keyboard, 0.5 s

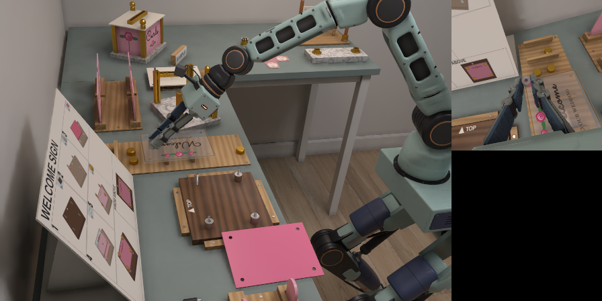R -133 664 1004, -68 72 -16, -25 -2 97, 18. Base. Camera 761, 3 57 82, 100 -6 0

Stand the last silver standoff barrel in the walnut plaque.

> d101 s46 e1 x10
